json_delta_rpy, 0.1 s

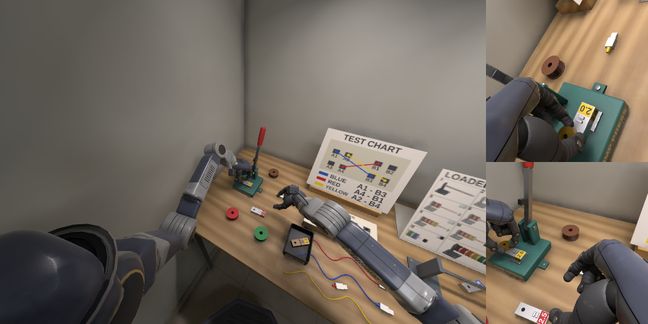R 491 -2 130, 5 60 -80, 100 -9 0, 23, tips 15 20 124, 15 74 126, 6 43 74, -10 41 66, -22 39 59. L 611 171 61, 0 0 -100, -65 76 0, 3, tips 23 -34 123, 16 -59 124, 7 -43 65, -10 -41 58, -21 -40 53. Base. Camera 112 22 665, 70 21 -68, 29 -96 0

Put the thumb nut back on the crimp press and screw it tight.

{"left": {"grip": 0.00, "thumb": {"thumb_x": 2.0, "thumb_y": -0.9, "thumb_z": -0.1}, "index": {"index_x": -0.1, "index_y": 1.1, "index_z": 0.0}, "middle": {"middle_x": 0.0, "middle_y": -1.0, "middle_z": -0.7}, "ring": {"ring_x": -1.0, "ring_y": -0.7, "ring_z": -1.4}}}
